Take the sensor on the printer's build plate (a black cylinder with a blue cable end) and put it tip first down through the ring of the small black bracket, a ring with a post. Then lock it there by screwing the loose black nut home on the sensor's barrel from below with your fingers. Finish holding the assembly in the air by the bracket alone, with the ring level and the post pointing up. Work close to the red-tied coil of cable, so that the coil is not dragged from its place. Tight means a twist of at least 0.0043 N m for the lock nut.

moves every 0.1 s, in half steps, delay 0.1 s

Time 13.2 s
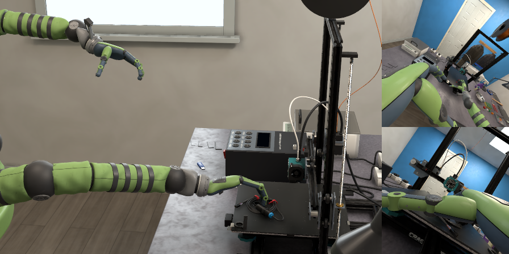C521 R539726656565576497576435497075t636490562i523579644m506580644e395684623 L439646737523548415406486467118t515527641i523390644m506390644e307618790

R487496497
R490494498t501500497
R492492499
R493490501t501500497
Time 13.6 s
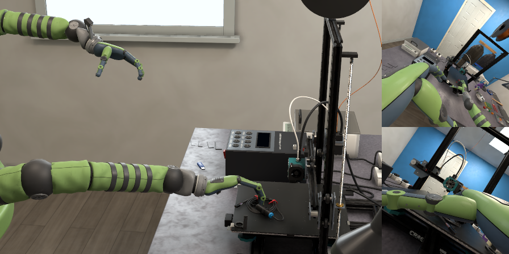C521 R538726655565576497576435497075t637490559i523579644m506580644e394682622 L439646737523548415406486467118t515527641i523390644m506390644e307618790

R493490501
R494490499t501500497
R493490498
R493490498t501500497
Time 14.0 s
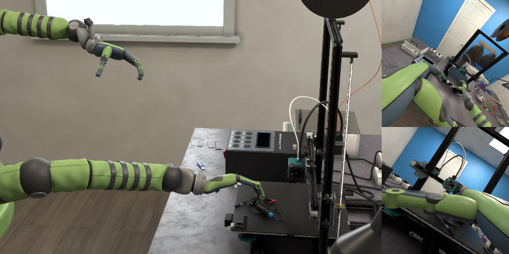C521 R537725656565576497576435497074t638490555i523579644m506580644e394681621 L439646737523548415406486467118t515527641i523390644m506390644e307618790

R492490499
R492490499t501500497
R492492499
R492492499t501501497
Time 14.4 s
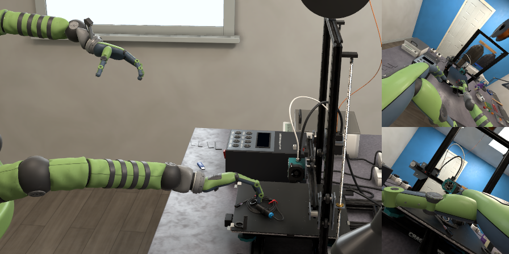C521 R536723656565576497576435497074t639490553i523579644m506580644e393679620 L439646737523548415406486467118t515527641i523390644m506390644e307618790

R494492499t501501498
Rt501502498
Rt501502498
Rt501503498
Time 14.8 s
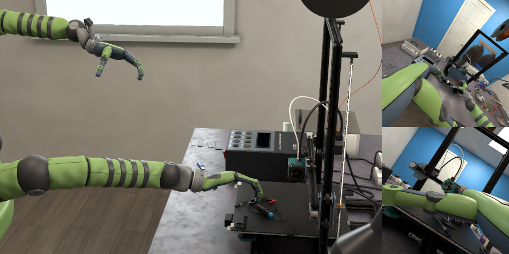C521 R536723656564576497576435497072t641493550i523580644m506580644e393679620 L439646737523548415406486467118t515527641i523390644m506390644e307618790

Rt501502498
Rt501501497
Rt501501497
R494496499t501502498
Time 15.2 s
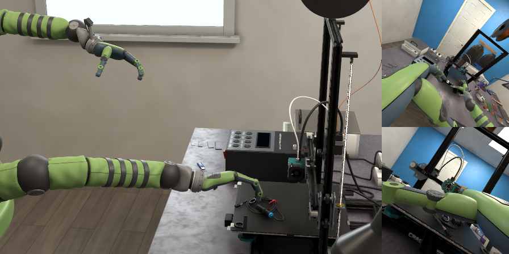C521 R536723656565576497576435497070t642495547i523580644m506580644e393679620 L439646737523548415406486467118t515527641i523390644m506390644e307618790

R494494499t501504499
R492492499t501504499
R492492499t501504499
R492494499t501504499
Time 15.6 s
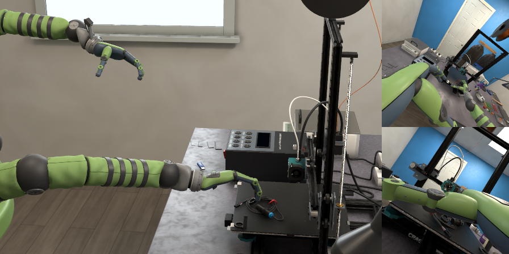C521 R535722656565576497576435497065t643500545i523580644m506580644e393678619 L439646737523548415406486467118t515527641i523390644m506390644e307618790

R492494499t501504499
R492494499t501505499
R492492499t501505499
R492494499t501505499
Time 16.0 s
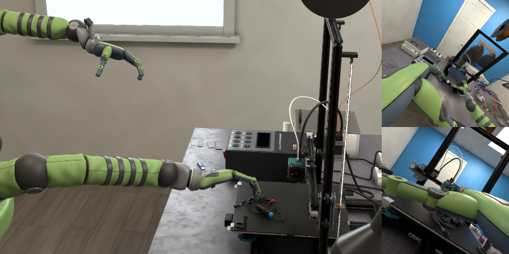C521 R534721656565576497576435497059t644506544i523580644m506580644e392676619 L439646737523548415406486467118t515527641i523390644m506390644e307618790

R492494499
R492494499t500503498
R492494499
Rt500502498
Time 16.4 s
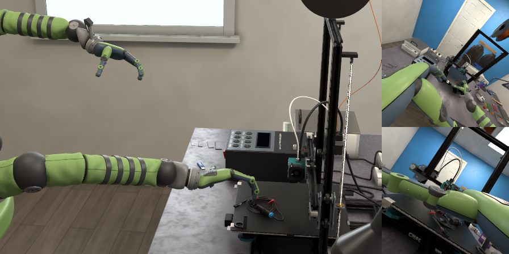C521 R533721656565576497576435497054t645511542i523579644m506580644e392675618 L439646737523548415406486467118t515527641i523390644m506390644e307618790

Rt500502499
Rt500503500
hold
Rt500502501
Rt500502501
R504500499t500502501
R515502496501500502500t500502501
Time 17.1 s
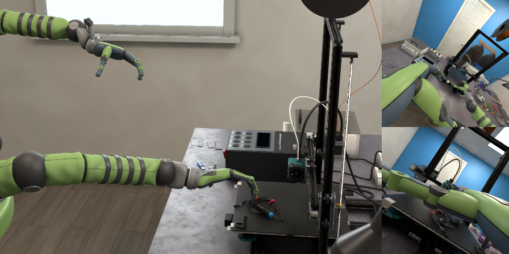C521 R533721656565576497576435497049t645515543i523579644m506580644e391675618 L439646737523548415406486467118t515527641i523390644m506390644e307618790

R520510496
R520520496t501500500
R514524499
R507526499t500499499
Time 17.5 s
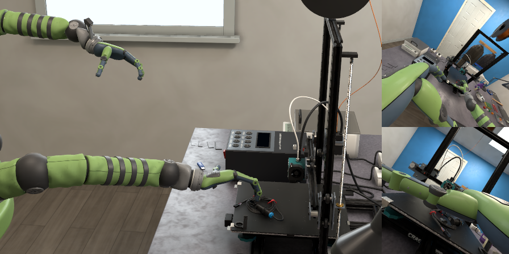C521 R536723655564577497577436496049t645516543i523579644m506580644e393679621 L439646737523548415407486467118t515527641i523390644m506390644e307618790

R502516499t500499499
R496508498t500498499
R492502496t500499500
R489498496
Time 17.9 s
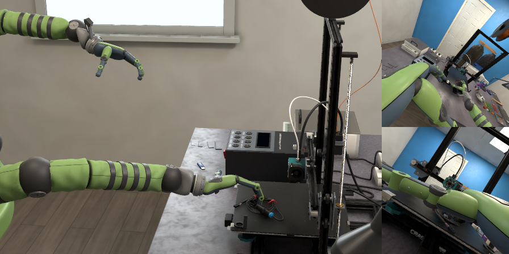C521 R536726655564577497577436496050t645514542i523579644m506580644e394680621 L439646737523548415406486467118t515527641i523390644m506390644e307618790

R489498496
R490498498
R492498496
R493498498
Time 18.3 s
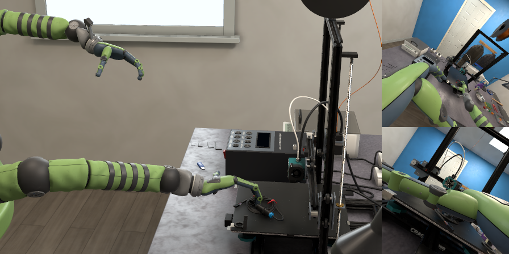C521 R535726655564577497577436496050t645514543i523579644m506580644e393679619 L439646737523548415406486467118t515527641i523390644m506390644e307618790

R497492497
R502480499
R494468499
R480462501
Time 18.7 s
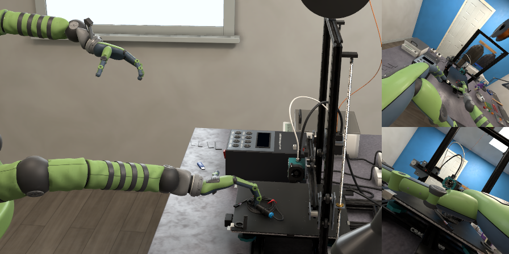C521 R535724655564577497577436496050t645514543i523579644m506580644e393678619 L439646737523548415407486467118t515527641i523390644m506390644e307618790

R463468502e481464471
R449480501e477462459
R449494501
R456508500
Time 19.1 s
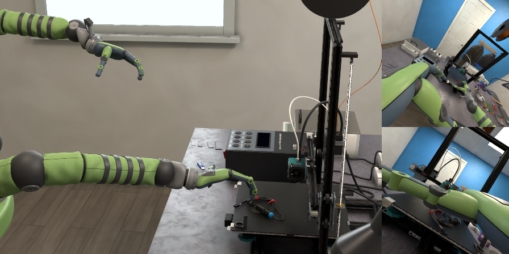C521 R528720655564577497577436496050t645514543i523579644m506580644e389672614 L439646737523548415406486467118t515527641i523390644m506390644e307618790

R472514500
hold
R493504501
hold
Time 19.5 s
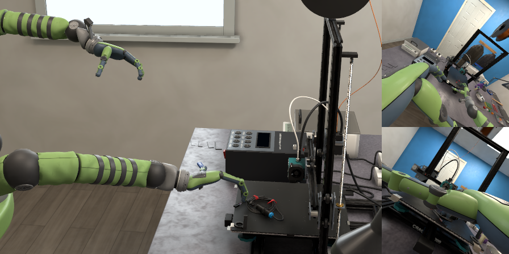C521 R525722655564577497577436496050t645514543i523579644m506580644e388671611 L439646737523548415406486467118t515527641i523390644m506390644e307618790

hold
hold
R500502500
R502508499
R502512499
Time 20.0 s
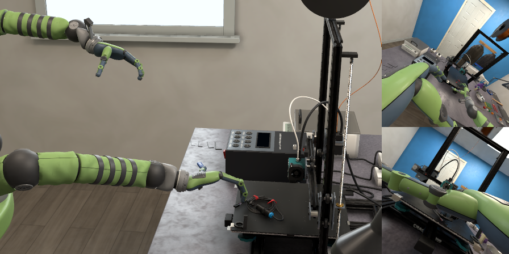C521 R525723655564577497577436496050t645514543i523579644m506580644e388671612 L439646737523548415406486467118t515527641i523390644m506390644e307618790

R502512499
R500508500
R500504500
R502502499
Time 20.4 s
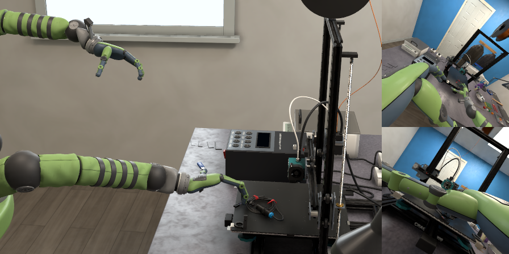C521 R525725655564577497577436496050t645514543i523579644m506580644e389672612 L439646737523548415407486467118t515527641i523390644m506390644e307618790

hold
R502498499
R503496500
R504496499
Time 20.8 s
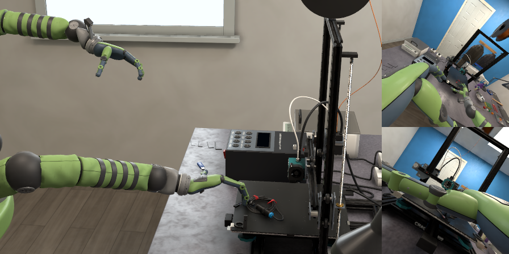C521 R526725655564577497577436496050t645514543i523579644m506579644e389673612 L439646737523548415406486467118t515527641i523390644m506390644e307618790

R504496499
R502496499
R503494500
R504494499
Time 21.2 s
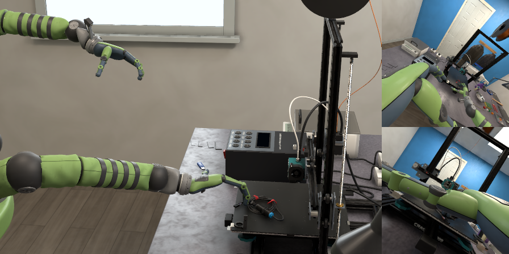C521 R527725655564577497577436496050t645514543i523579644m506579644e390673613 L439646737523548415406486467118t515527641i523390644m506390644e307618790

R504492499
R504494499
R503494500
R504494499
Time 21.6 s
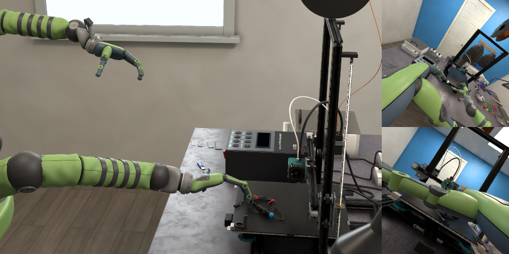C521 R528724655564577497577436496049t645514543i523578643m506579644e390673614 L439646737523548415406486467118t515527641i523390644m506390644e307618790

R504494499
R504494499
R503494500
hold
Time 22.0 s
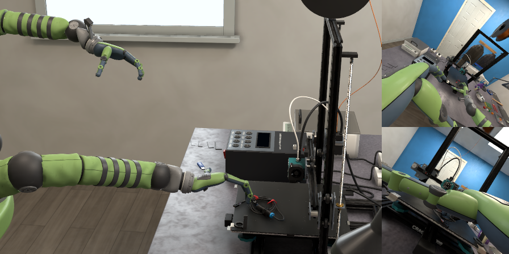C521 R529723655564577497577436496049t645514543i523578643m506579644e390673614 L439646737523548415407486467118t515527641i523390644m506390644e307618790

R500496500
hold
hold
hold
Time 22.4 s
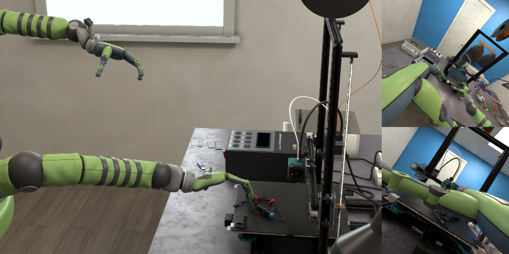C521 R529723655564577497577436496049t645514543i523578643m506579644e390673615 L439646737523548415406486467118t515527641i523390644m506390644e307618790

R502498499
R503498500
R504498499
R506496501
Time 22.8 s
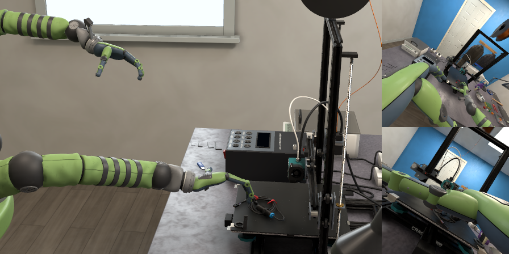C521 R529723655564577497577436496049t645514543i523578643m506579644e390674615 L439646737523548415406486467118t515527641i523390644m506390644e307618790

R506496498
R507496499
R504496499
R506496501
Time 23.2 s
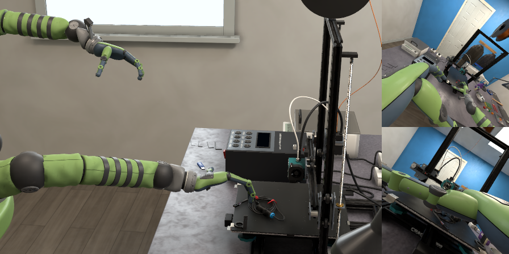C521 R531723655564577497577436496049t645514543i523578643m506579644e391675616 L439646737523548415406486467118t515527641i523390644m506390644e307618790

R504496499
R506496498
hold
R502498499
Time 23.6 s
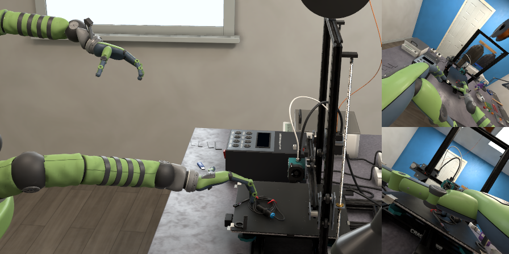C521 R532722655564577497577436496049t645514543i523578643m506579644e391675617 L439646737523548415407486467118t515527641i523390644m506390644e307618790

hold
hold
R502498499
R504498499
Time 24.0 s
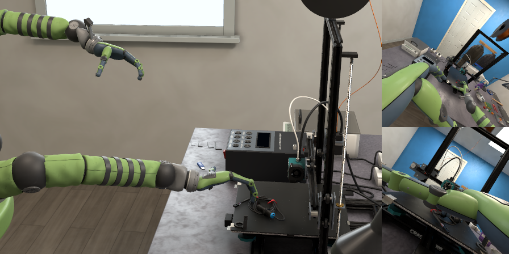C521 R532722655564577497577436496049t645514543i523578643m506579644e391675617 L439646737523548415406486467118t515527641i523390644m506390644e307618790

R504498499
R504498499
R506498501
R507496499
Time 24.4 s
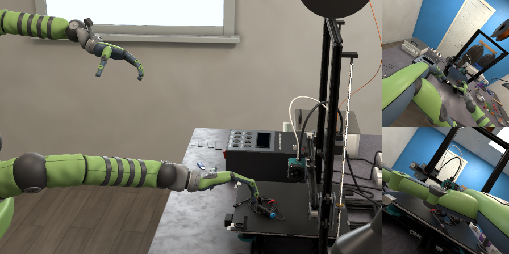C521 R533723655564577497577436496049t645514543i523579644m506579644e392676618 L439646737523548415406486467118t515527641i523390644m506390644e307618790

R507496499
R507496499
hold
hold
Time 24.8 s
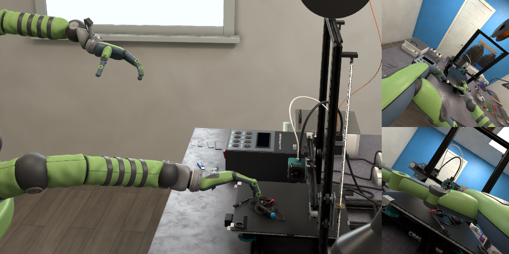C521 R534722655564577497577436496049t645514543i523578643m506579644e393677620 L439646737523548415406486467118t515527641i523390644m506390644e307618790

hold
hold
R489500499
R480500498
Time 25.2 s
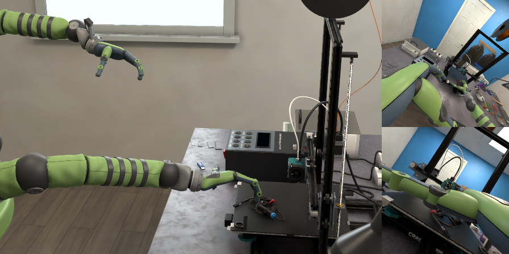C521 R534723655564577497577436496050t645514543i523579644m506579644e392677620 L439646737523548415406486467118t515527641i523390644m506390644e307618790

R470500499
R467500498
R467504498e489488471
R467506498
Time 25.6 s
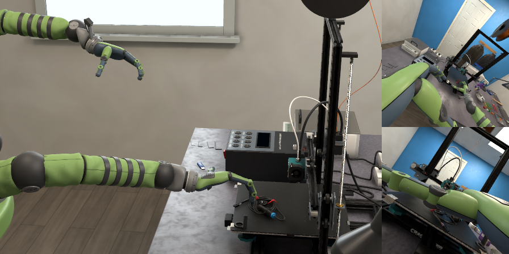C521 R529723655564577497577436496050t645514543i523579644m506579644e391674615 L439646737523548415406486467118t515527641i523390644m506390644e307618790

R467504498
R469500500
R476490499
R484478500
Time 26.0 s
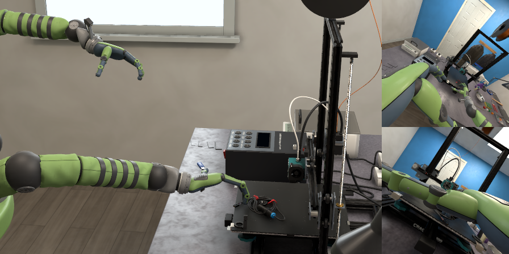C521 R525724655564577497577436496050t645514543i523579644m506579644e389672612 L439646737523548415406486467118t515527641i523390644m506390644e307618790

R493470501
R496472501
R497478500
hold
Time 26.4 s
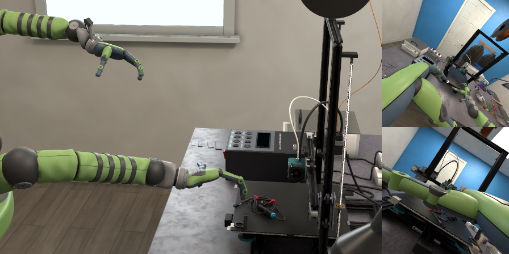C521 R524719655564577497577436496050t645514543i523579644m506579644e387669612 L439646737523548415406486467118t515527641i523390644m506390644e307618790

hold
hold
R512498498
R526498497499500498500
R546496496
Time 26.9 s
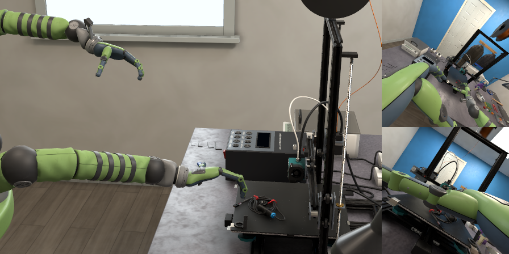C521 R526719655564577497577436497050t645514543i523579644m506579644e388670613 L439646737523548415406486467118t515527641i523390644m506390644e307618790

R560496494
R567504496
R563514495
R544522497
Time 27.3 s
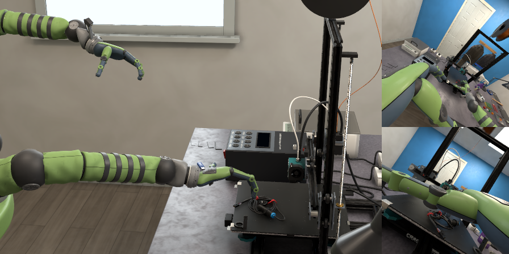C521 R535719655564577497577436497050t645514543i523579644m506579644e393678622 L439646737523548415407486467118t515527641i523390644m506390644e307618790

R524526498
R508524501
R502520499
R495512497
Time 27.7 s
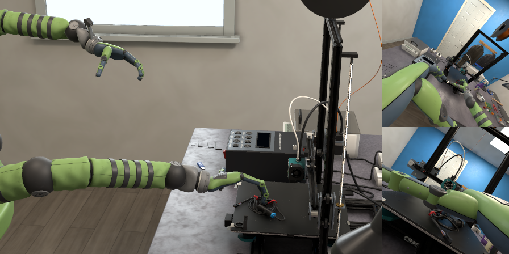C521 R540724654564577497577436497050t645514543i523579644m506579644e395683625 L439646737523548415407486467118t515527641i523390644m506390644e307618790

R490504498
R487498500
R487498500
R487498500
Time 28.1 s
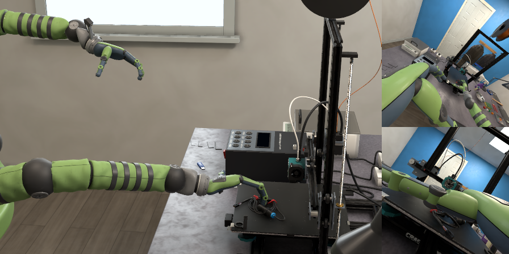C521 R539725654564576497576435497050t645514543i523579644m506579644e394682623 L439646737523548415406486467118t515527641i523390644m506390644e307618790

R486498499
R486498499
R485498497e496494483
R486498499e497496484
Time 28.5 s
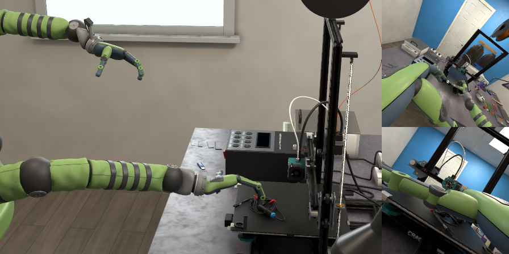C521 R537725654564576497576435497050t645514543i523579644m506579644e394680621 L439646737523548415406486467118t515527641i523390644m506390644e307618790

R486498499
hold
hold
R494492499
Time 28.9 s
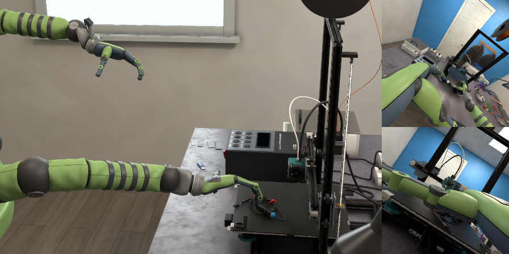C521 R535725654564576497576436497050t645514543i523579644m506579644e393679619 L439646737523548415406486467118t515527641i523390644m506390644e307618790

R492488499
R483488498
R476492496
R473498499
